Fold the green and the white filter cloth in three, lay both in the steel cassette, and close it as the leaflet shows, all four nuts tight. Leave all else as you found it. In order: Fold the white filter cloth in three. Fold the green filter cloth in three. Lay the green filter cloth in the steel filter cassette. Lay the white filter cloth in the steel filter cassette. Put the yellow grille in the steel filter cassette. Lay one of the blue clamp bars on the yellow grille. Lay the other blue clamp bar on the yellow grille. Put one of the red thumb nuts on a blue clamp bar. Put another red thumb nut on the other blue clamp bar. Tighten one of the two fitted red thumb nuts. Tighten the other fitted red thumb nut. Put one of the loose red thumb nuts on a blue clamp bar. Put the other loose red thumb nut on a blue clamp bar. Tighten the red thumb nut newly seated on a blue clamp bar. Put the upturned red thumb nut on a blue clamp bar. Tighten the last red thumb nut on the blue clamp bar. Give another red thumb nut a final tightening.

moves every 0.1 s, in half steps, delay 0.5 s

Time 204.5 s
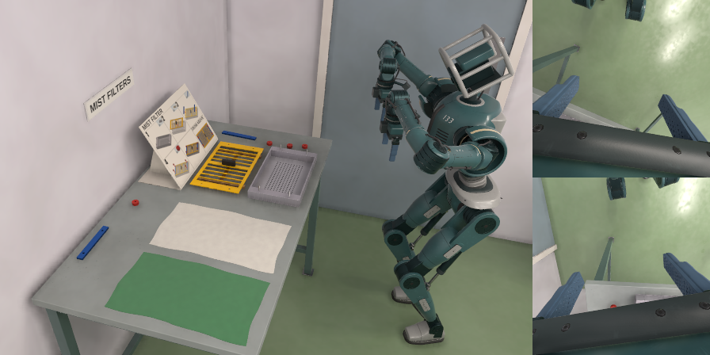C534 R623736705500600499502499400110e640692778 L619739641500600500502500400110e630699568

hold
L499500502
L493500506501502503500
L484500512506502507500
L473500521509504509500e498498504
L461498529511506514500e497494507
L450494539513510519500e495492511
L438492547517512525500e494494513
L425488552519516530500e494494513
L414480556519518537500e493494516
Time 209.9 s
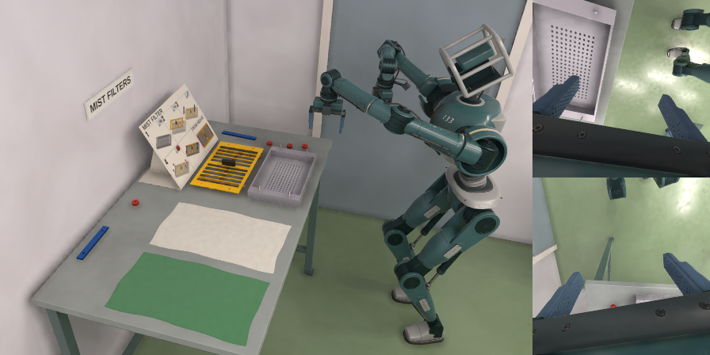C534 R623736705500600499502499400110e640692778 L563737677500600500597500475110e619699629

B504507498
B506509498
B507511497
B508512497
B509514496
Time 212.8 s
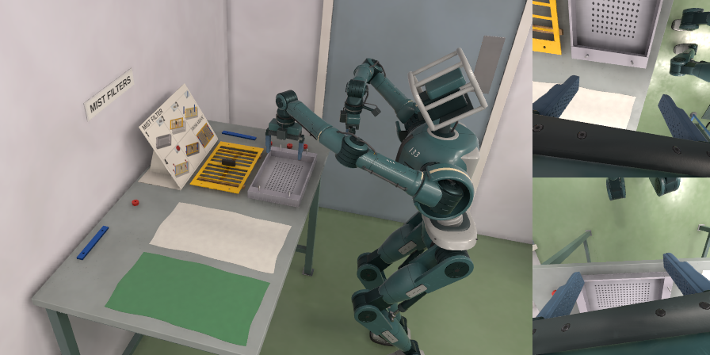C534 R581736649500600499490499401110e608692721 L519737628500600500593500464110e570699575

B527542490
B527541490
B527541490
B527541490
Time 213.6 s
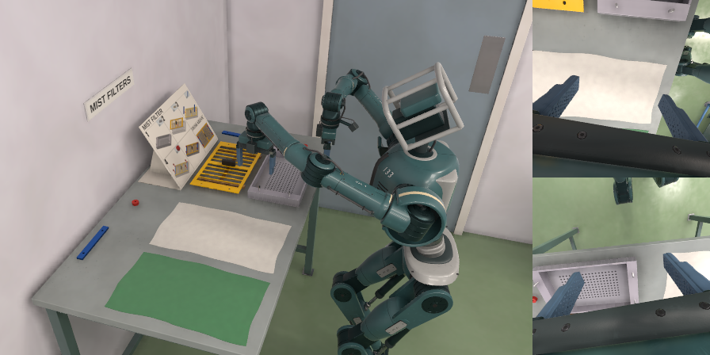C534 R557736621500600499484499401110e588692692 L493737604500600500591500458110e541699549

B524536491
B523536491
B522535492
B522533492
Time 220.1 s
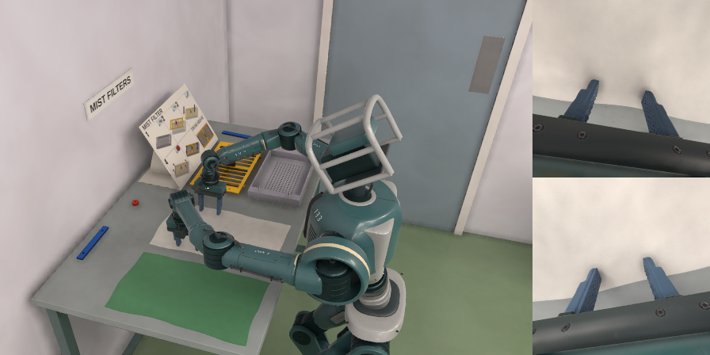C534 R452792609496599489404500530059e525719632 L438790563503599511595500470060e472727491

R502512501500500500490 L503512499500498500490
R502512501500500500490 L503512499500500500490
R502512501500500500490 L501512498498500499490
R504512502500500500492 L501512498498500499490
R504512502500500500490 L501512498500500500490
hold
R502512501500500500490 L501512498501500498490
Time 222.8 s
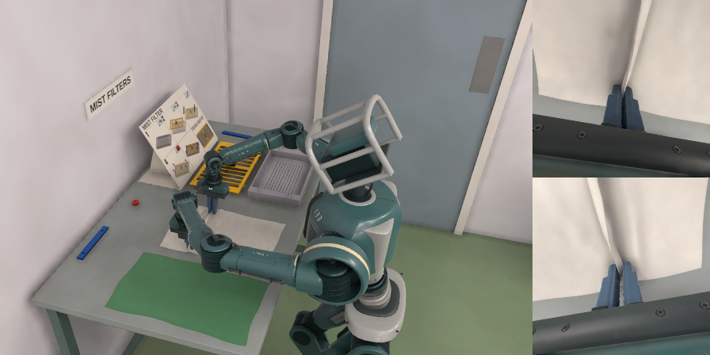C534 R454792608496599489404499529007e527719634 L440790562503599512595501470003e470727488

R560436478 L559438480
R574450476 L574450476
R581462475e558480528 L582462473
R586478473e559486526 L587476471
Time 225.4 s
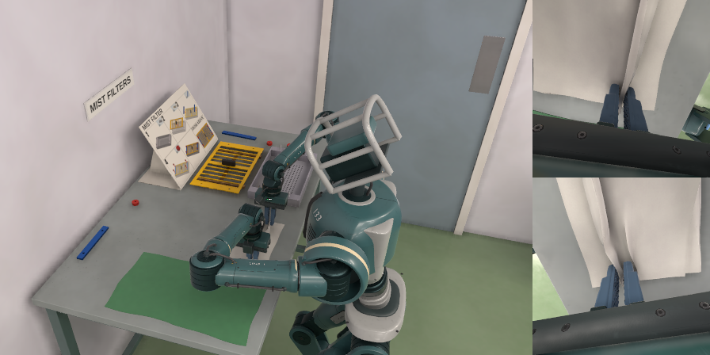C534 R508788590497599489404500529013e561716650 L494788545503599512595500470013e466723468

R500486500500500500503 L499486502500500500503
R500458500 L499460502
R501444498500500500506 L500446500500500500508e502464501
R501450498 L501450498
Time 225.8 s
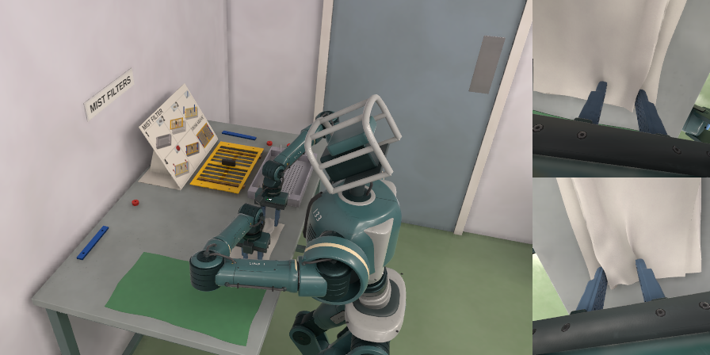C534 R508788590497599489404500529040e561716650 L494788545503599512595500470040e466723468

R498466499500500500511 L499466497500500500511
R493480497 L493480495
R476490485 L476492485
R451496467 L449496467
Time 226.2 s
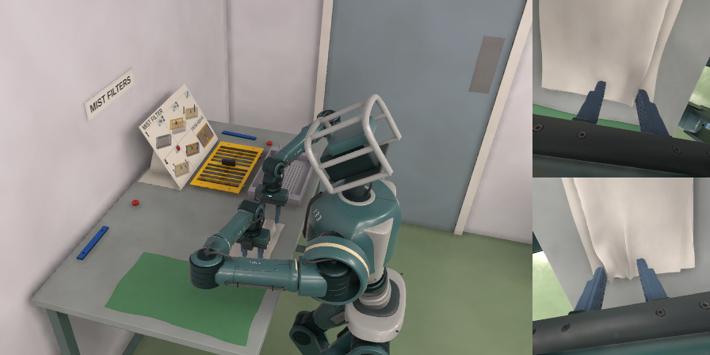C534 R508783590497599489404500529047e562715650 L494783545504599512595500470047e466721468

R427498452 L426500450
R412500441e392478457 L415502440
R408500437 L409502438
R406500436 L406500436
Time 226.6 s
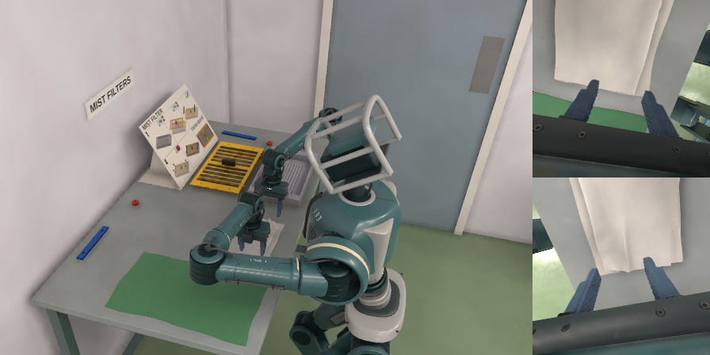C534 R507776590496599489404500529060e562713650 L493776544503599512595500470060e467716467

R406500436499502502500 L407500435
R406498436 L407500435
R405498438 L408500437
R405500438 L406500436
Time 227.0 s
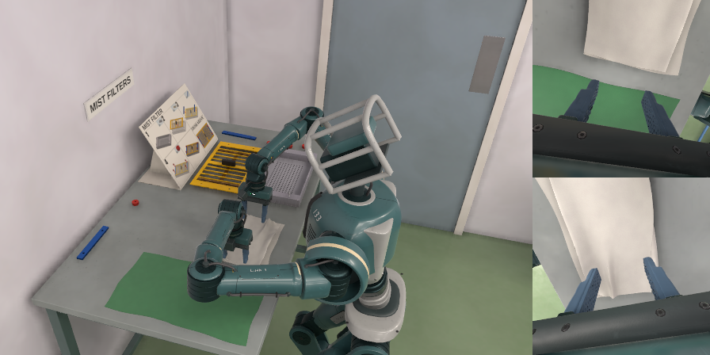C534 R492776579497599489404500529060e544709644 L477776533503599512595500470060e467716454

R405500438e431504415 L408500437498500499500
R405498438 L408500437
R405498438 L406500436
R405500438 L406500436
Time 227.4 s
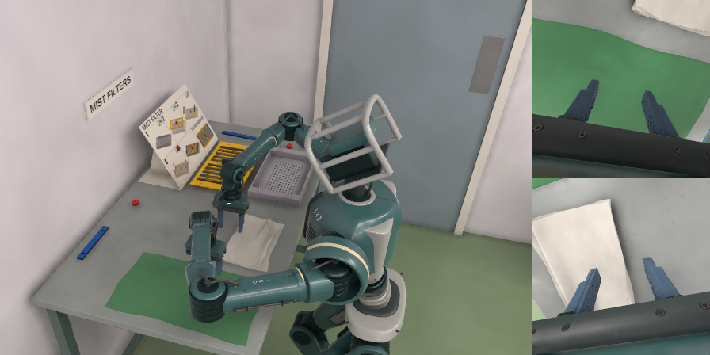C534 R472776566497599489405500530060e524708630 L457776520503599512595500470060e470718441

R410500442 L412500441
R422500450 L424502449
R444500464 L446500463
R472500483 L473500482
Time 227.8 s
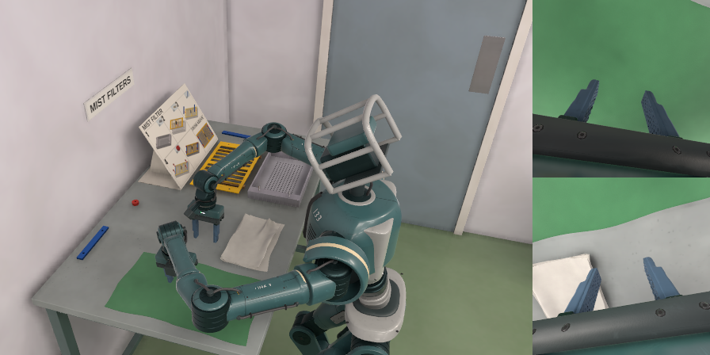C534 R452776552497599489405501530060e510709613 L438776506504599511595499470060e472719435

hold
hold
hold
hold
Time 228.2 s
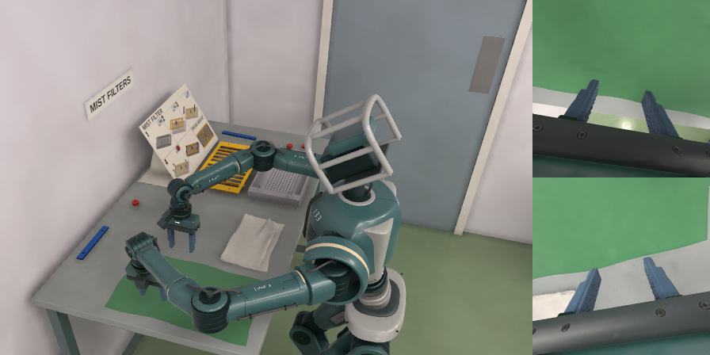C534 R435776540497599489405501530060e500714590 L420776495504599511595499470060e472720435

R501526498 L503520499e501500498
R502552496 L504542495
R502562495 L505550493
R500554496 L502548495
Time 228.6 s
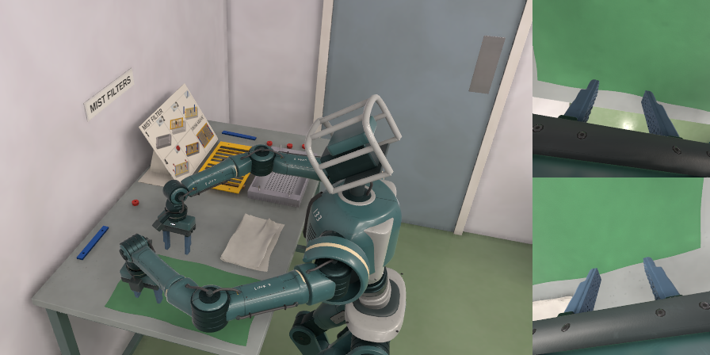C534 R433776539496599489405500530060e499715585 L419776493504599511595500470060e471720436

R499546497 L503542499
R500540500 L502538501
R500524500 L499524502
R500508500500500500492 L500508500500500500492
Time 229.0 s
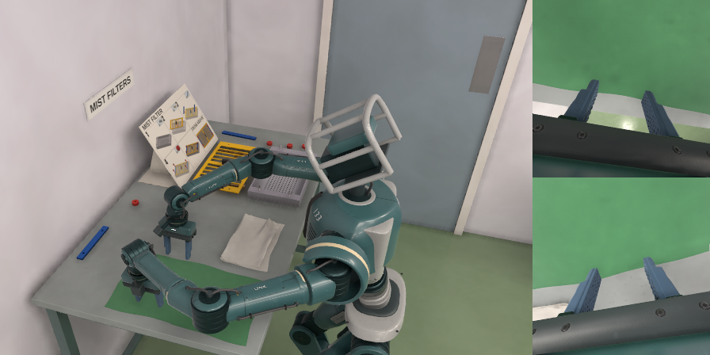C534 R433783539496599489405500530060e499718585 L419782493504599511595500470060e472721435

hold
R500508500500500500490 L503508499501500498490
R502508501 L503508499501500498492
R502508501500500500490 L503508497498500499490
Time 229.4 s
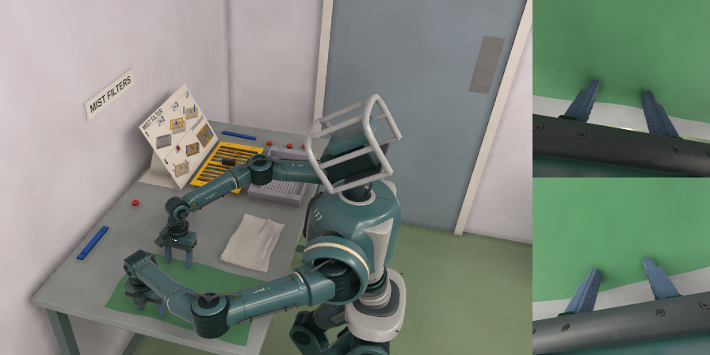C534 R433792538496599489405500530060e499723584 L419790493503599511595500470060e472725435

R503508499 L503508497498500499500
R503508499500500500490 L503506497501500498490
L503506497501500498500
R502508501500500500492 L503508499501500498490
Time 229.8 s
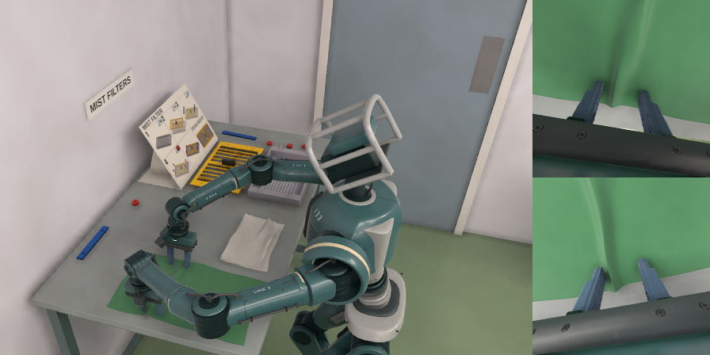C534 R434792538496599489405500530046e499724583 L419790493503599512595501470045e472725435

L503508499
R502508501500500500492 L503508499498500499492
L503508497
R502508501500500500495 L503508497498500499493
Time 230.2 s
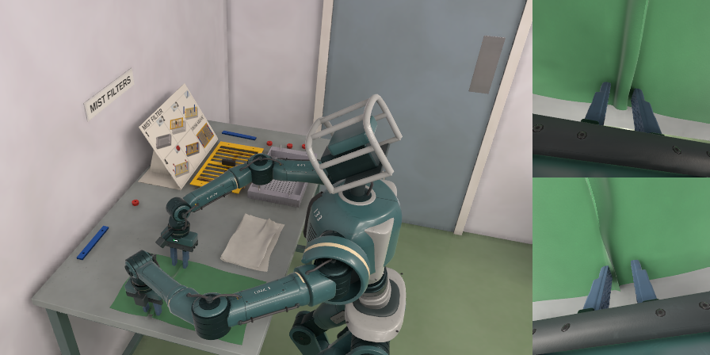C534 R434792538496599489405500530028e499723584 L420790492503599512595501470029e472725434

R503508499
R503508499 L503506497501500498500
R504508500
L503508497
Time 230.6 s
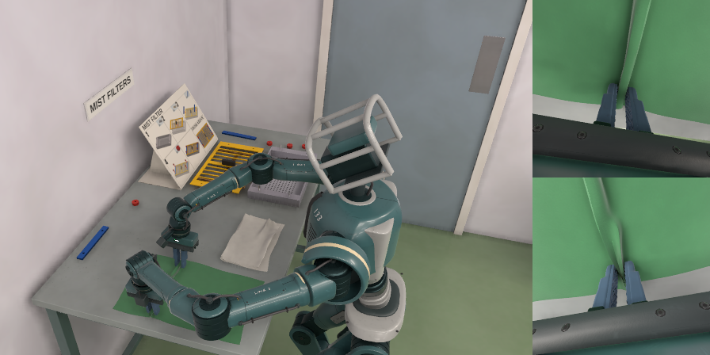C534 R435792538496599489405500530012e499723585 L421790492503599511595501470013e472725434

R504508500 L505508498499500497504
R505508498501500498495 L505508498499500497490
hold
L503508497
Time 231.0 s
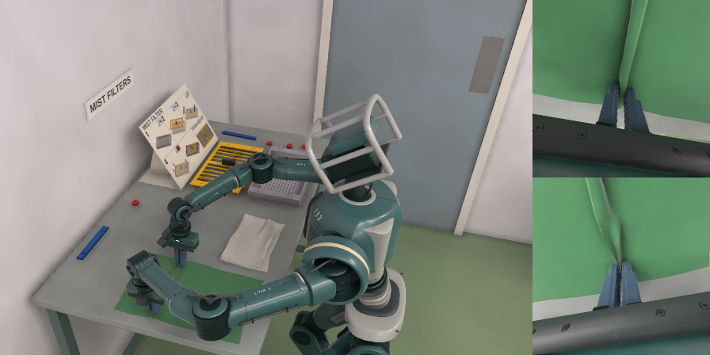C534 R435792538496599488405499530005e499723585 L421790492503599512595501470010e472725433

R504508500
hold
hold
hold
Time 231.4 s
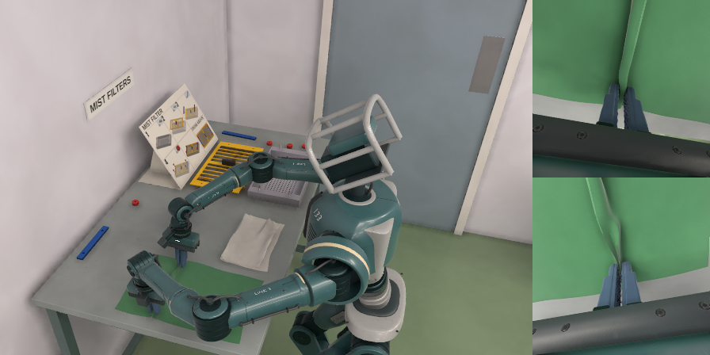C534 R436792538496599489405499530003e499723586 L422790492503599512595500470009e473725433

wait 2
R503480499 L503484497
R508450497 L508458497
R516422494 L516432494
R528416491 L528424491
R545424483 L544428485
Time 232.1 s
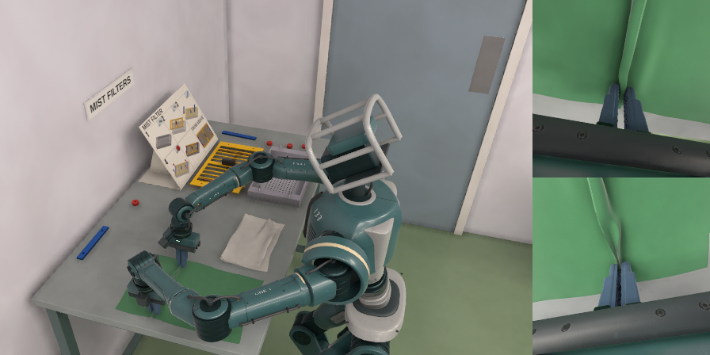C534 R436792537496599489405499530003e499723586 L422790492503599512595501470009e473725433

R562436479 L559438480
R574450476 L574450476
R582462473e517458530 L582462473
R585478470 L586478473e542490444
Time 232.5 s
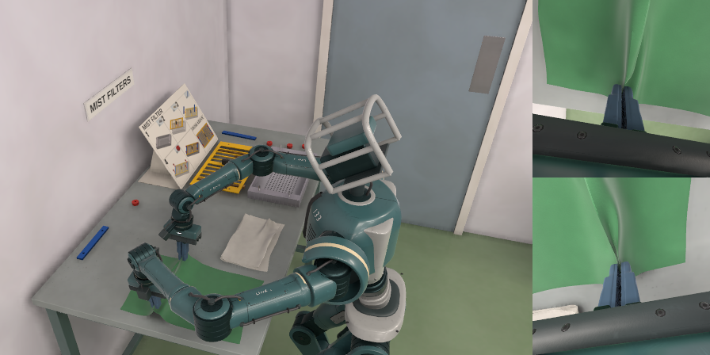C534 R438780537496599489405499530003e499717588 L424780491504599512595500470002e473722431

R587492471 L589490472e547492444
R587506471 L589504472
R585520470 L589518472
R580534472 L584534474
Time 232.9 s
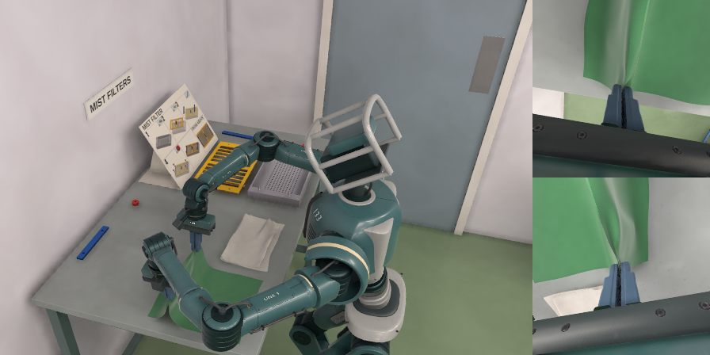C534 R451768532496599489405499530003e502708595 L438768487503599511595500470002e479717421

R575548474 L577548475
R564562478500500500500 L566560479
R554572482e489518486 L554570482
R538572488 L538572488
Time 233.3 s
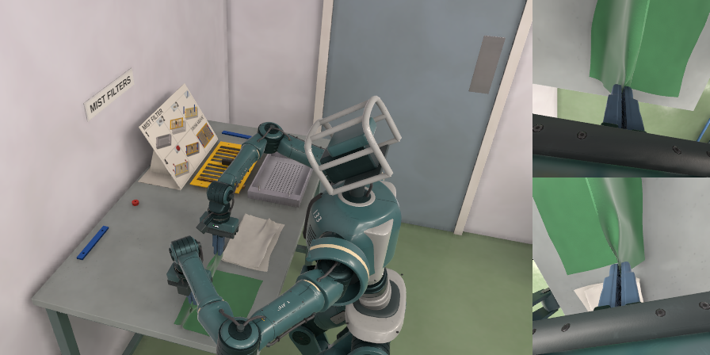C534 R470767526496599489405500530003e505702599 L456766481503599511595500470002e489716409

R523564493 L527564492
R511540496 L515538496
hold
L498502499
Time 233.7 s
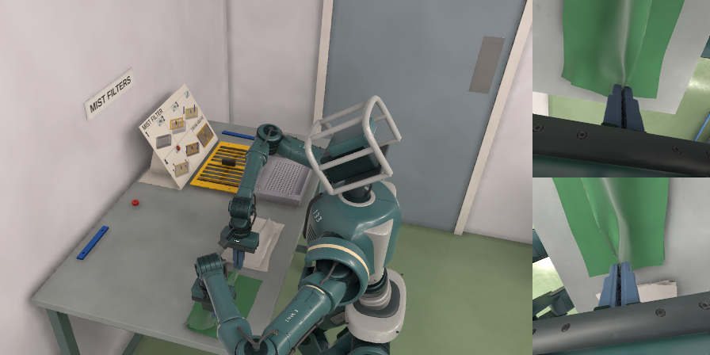C534 R485777521496599489405499530003e505704599 L471777476504599511595500470002e498720401

hold
hold
L500500500
R500502500500500500537 L500500500500500500537
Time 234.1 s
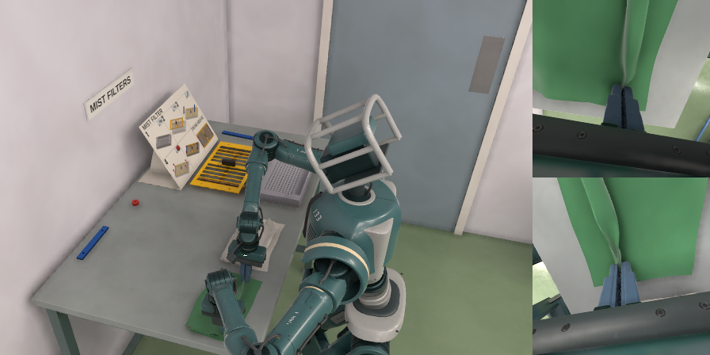C534 R489788520496599489405500530003e503708597 L476788474504599511595500470002e501723399

hold
hold
hold
hold
hold
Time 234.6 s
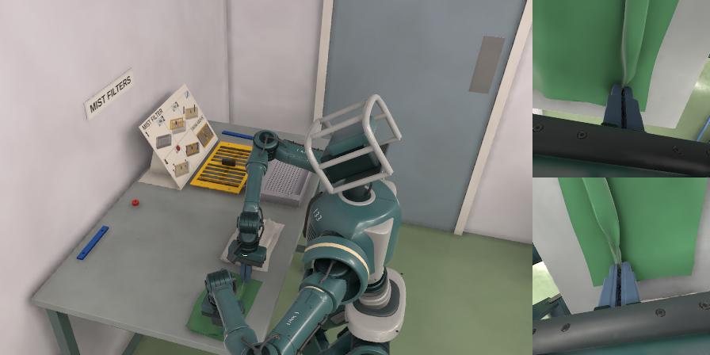C534 R489788520496599489405500530003e503708597 L476788474504599511595500470002e501723399

R500498500500500500503 L500500500500500500503
R500478500 L500478500
R502450501500500500504 L500450500500500500504
R515442496 L512442497
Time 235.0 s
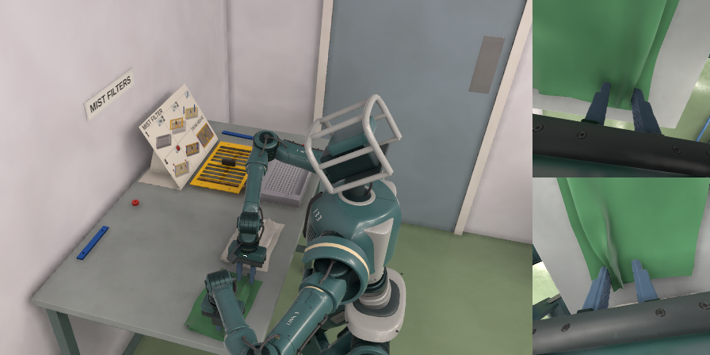C534 R489788520496599489405500530034e502708597 L476788474504599511595500470035e501723399

R533454489500498500500 L532456492
R532474488 L530476491
R516490494 L515490496
R503498499 L503500499
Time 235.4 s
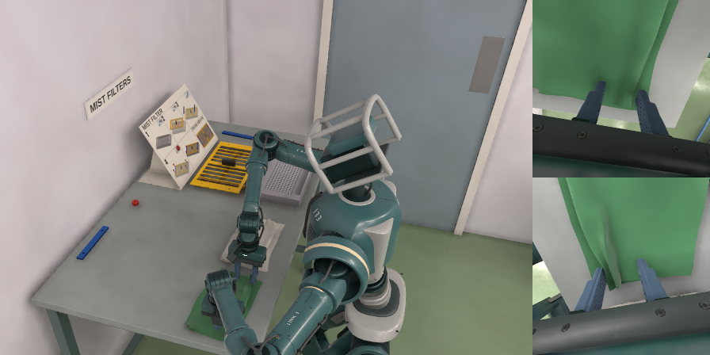C534 R489787520496599489405500530043e503708597 L476786474504599511595500470042e501722399

hold
hold
hold
R496526498501504503500 L493518501502502505500
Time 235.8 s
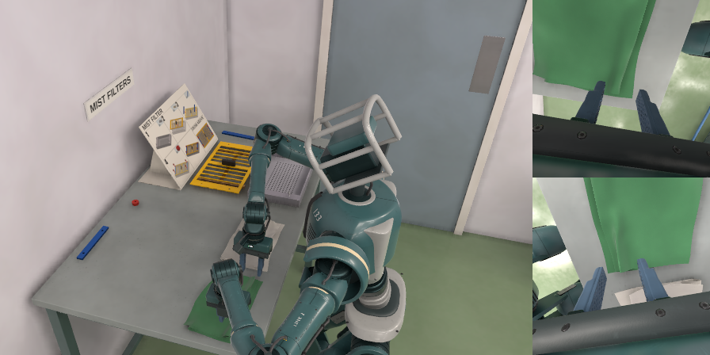C534 R494777518496599489404500529044e504702597 L480777473503599511595500470044e505721396

R495550498504508506500 L488538501503506508500
R497558497504506506500 L489546500501506507500
R496548498502504505500 L491542500502504505500
R498542499 L496538500
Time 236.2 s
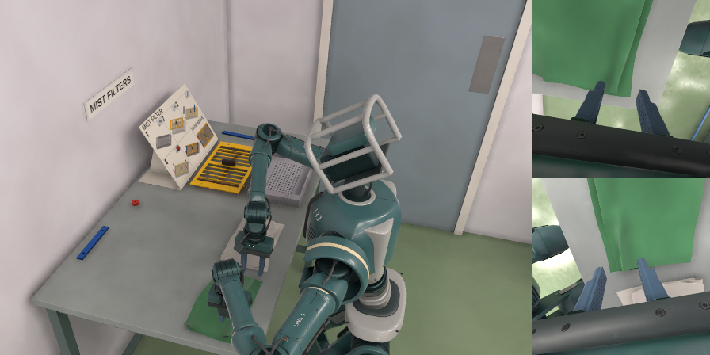C534 R495777518496599489404500529044e504702597 L481777473504599511595500470044e505721396

R500536500e495514491 L498536499
R500524500 L500522500
R500510500500500500492 L500508500500502500492
R499510502
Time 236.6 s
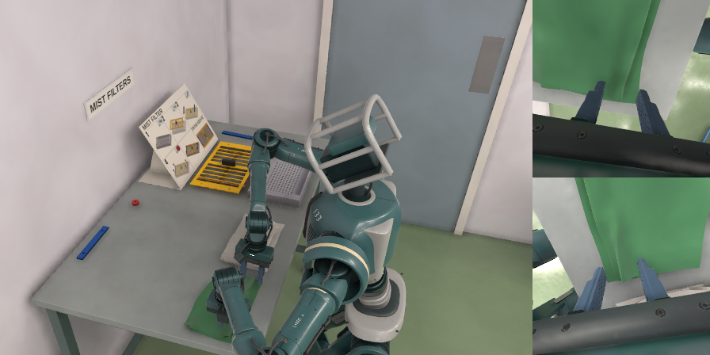C534 R494786517493599491406496533044e502705594 L478784473500599512594504467044e505722396

R497510503499500502490 L497504501500500500490
R497510503499500502491 L497504503500498500492
R497510503502500501490 L497504503500500500490
R497510503 L497504501501500498492
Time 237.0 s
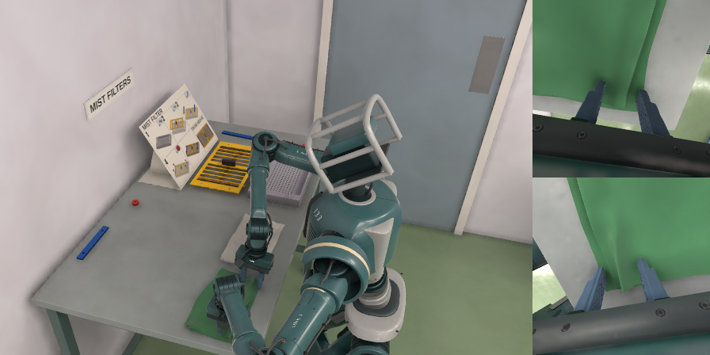C534 R494791517492599491406495534044e501707592 L478790473499599513594505467044e505723396

R497510503500500500490 L498504499501500498490
R496510505 L498504499
R497510503500500500493 L498506499498500499492
hold
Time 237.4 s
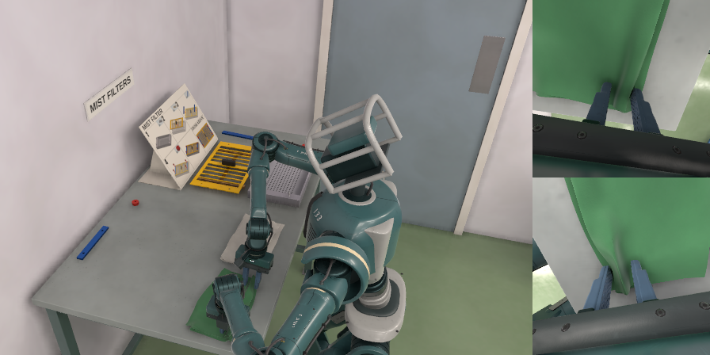C534 R494791517491599490406495534024e502708593 L478790473499599513594506466025e504724397

R497510503 L496504500
R496510505
R494510504 L496504500
L496504500
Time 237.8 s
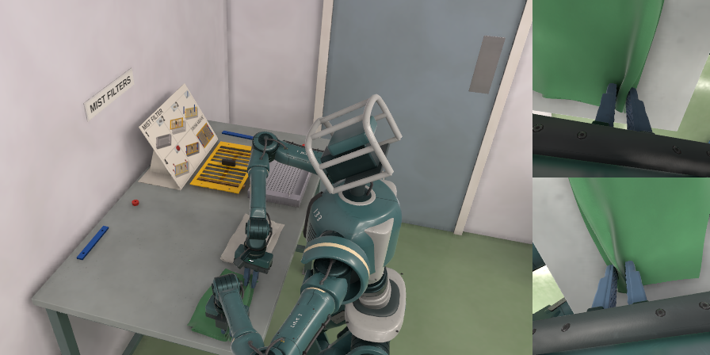C534 R493791517491599490406495534010e502708593 L477789474499599513594506466011e504724397

R496510505
R494510504 L495504502
hold
L496506500
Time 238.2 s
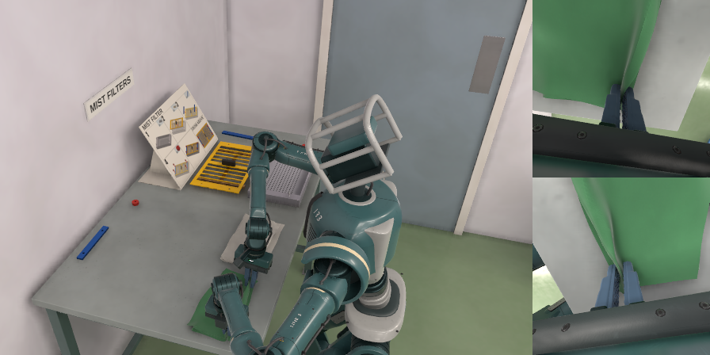C534 R493791517491599490406495533008e502708593 L477789474499599513594505466005e504724397

hold
hold
hold
hold
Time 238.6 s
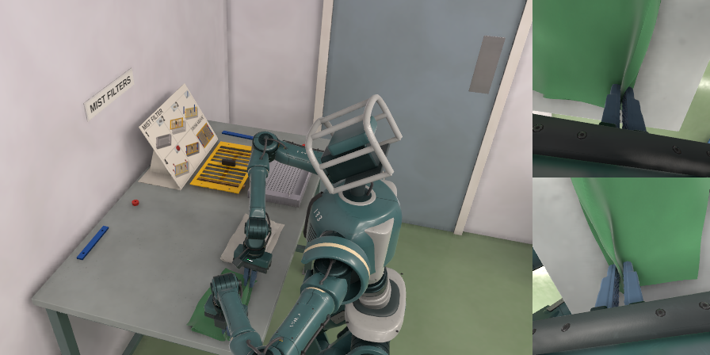C534 R492791518491599490406495534008e502708593 L476789474499599512594505466005e503724397

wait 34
R498506504500500496500 L500502500501500498500
R499500502 L500500500500500496500
R498496499498502495500 L499500502498500495500
R498492499498502495500 L499496502498500495495
R498484499498500495500 L497490501498500495500
R497476501 L495482502
R490458502499500497500 L489462504
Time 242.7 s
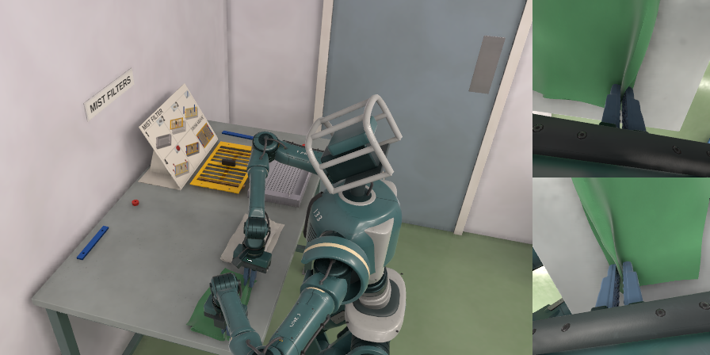C534 R492791518492599490406496534007e502708593 L476789474500599513594505466005e503724397

R484442506e506488507 L484444506e491480505
R482438507e511468509 L482438507
R486446507 L484446506
R492466503 L492468503
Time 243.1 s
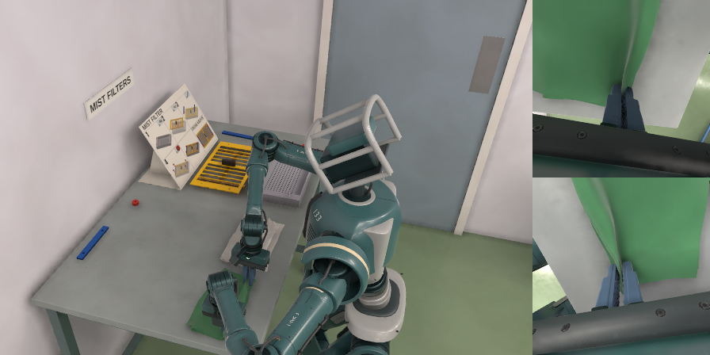C534 R492788518496599489406500534007e502708594 L476788474504599511594501466004e501723398

hold
hold
hold
L500500500
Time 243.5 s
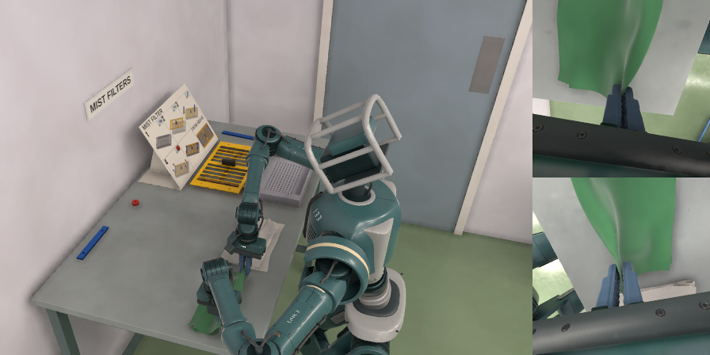C534 R488777519496599489406500534007e504704597 L473777476503599511594501466004e500720399

hold
R498502499
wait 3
R495474511 L492474512
R489444526 L484446526
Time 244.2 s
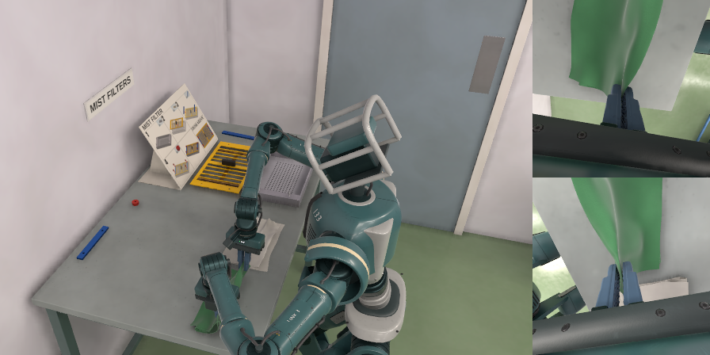C534 R488774519496599489406500534007e505701597 L472774476504599511594500466004e499719400

R482422536 L479426537
R480416539 L480420541499500497500e460462537
R482416545500498500500 L479416548e456458544
R485422554 L482422555
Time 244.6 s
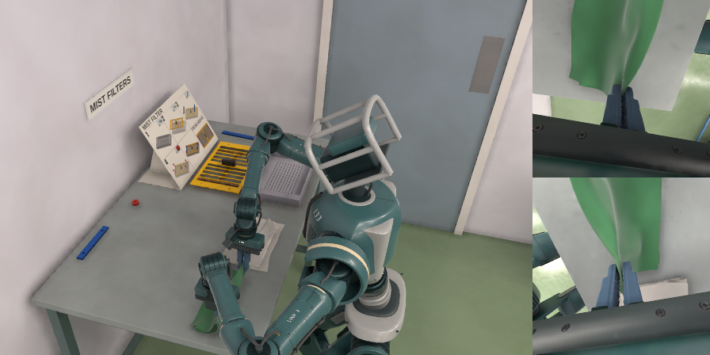C534 R488774519496599489406500534007e505701597 L472774476504599511594500466004e499719400

R489434569 L489438569
R494452583501498498500 L497454582500498500500
R501474592 L503474591
R505490596500498500500 L508490595502498501500
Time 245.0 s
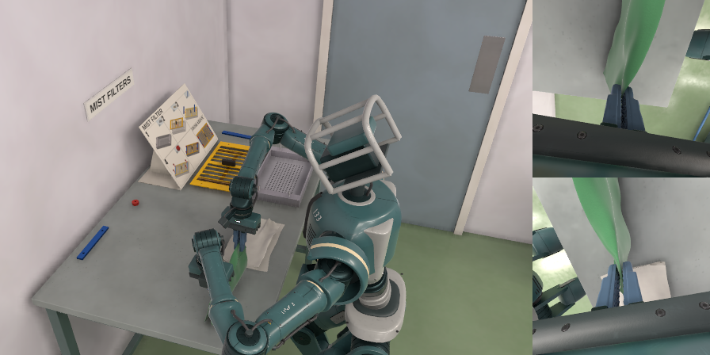C534 R484758527496599489406500534007e509695603 L468758483505599511594500466004e492714406

R509498598500498500500 L511498599502498501500
R511502599e559514565 L511500599500496500500e468478587
R511502599501498498500e560514557 L512500597
R509500598500496500500e562518554 L512500597501498503500
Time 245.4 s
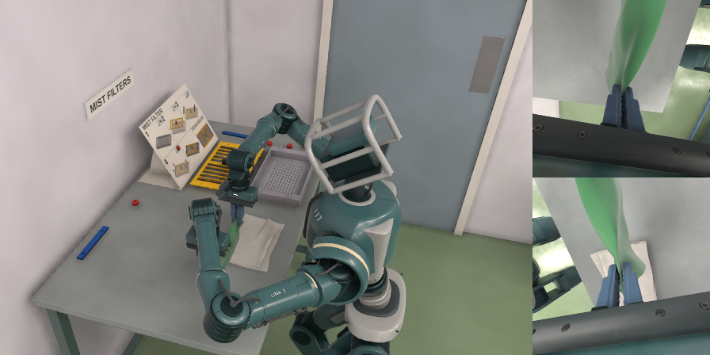C534 R481745542496599489406500533007e516692614 L466746499505599511594499467004e482707419

R509500598 L512500597501498503500
R511500599 L513500598
R509500598501498498500 L513502598500498500500
R509500598 L512502597502496501500
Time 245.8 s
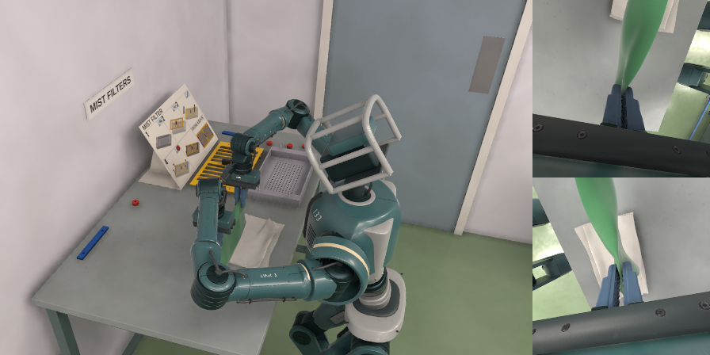C534 R483745563496599488405500532007e528695629 L469745519505599511595499468004e473703437

R509500598502496501500 L512500597
R510500596 L512500595502498501500
R509500589500498500500e543512517 L511500588
R507500573e535504511 L507500573502498501500
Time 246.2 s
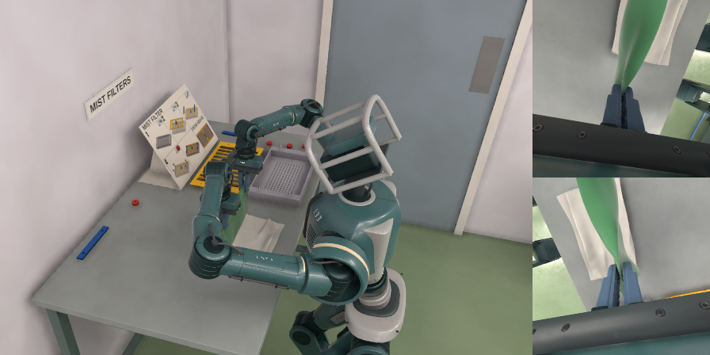C534 R485745584496599488405500530007e541700640 L471745540504599510595499469004e470699457

R504498541e517504505 L504500541
R502500514e502504501 L502500514
Re498500499
hold
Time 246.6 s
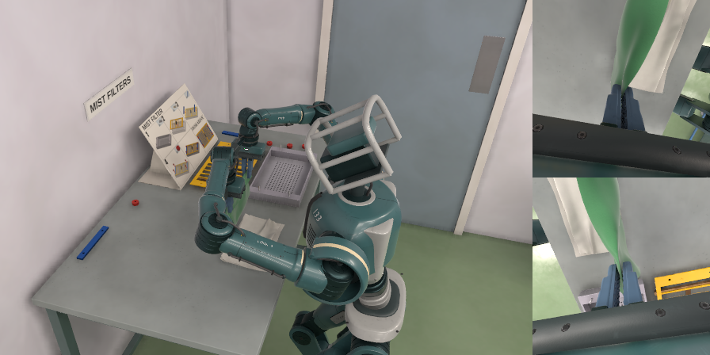C534 R487745604496599488404500528007e553705646 L474745560504599511596499471004e471699477

hold
hold
hold
hold
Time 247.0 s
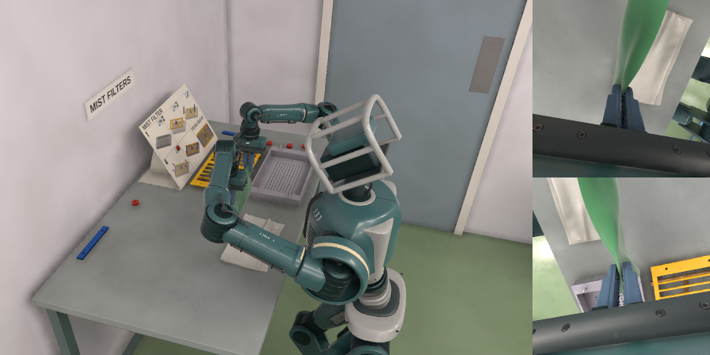C534 R487745612497599488404500528007e557706647 L475745568504599512596500472004e473699487

hold
hold
hold
hold
